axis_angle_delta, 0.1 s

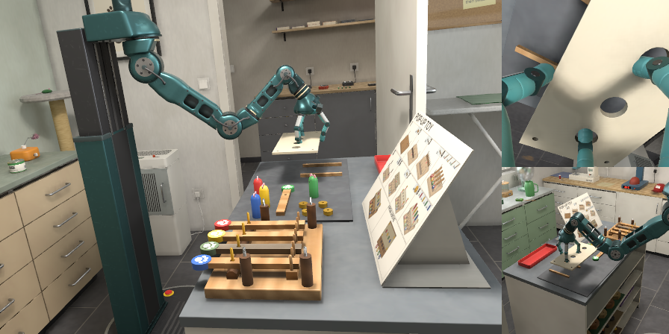R 601 122 130, 0 0 -100, -100 4 0, 90, tips 0 -43 152, 50 29 152, -51 29 152. Base. Camera 667 -1345 466, -19 94 -28, 98 17 -10

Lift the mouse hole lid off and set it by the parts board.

position: 0.0 0.0 -2.1; rotation: -0.64 0.77 -0.01 0.2; gripper: 7.5; thumb: 0.1 1.0 -0.2; index: -2.3 -1.3 -0.3; middle: 2.4 -0.5 -0.2
base: 0.0 0.0 0.0
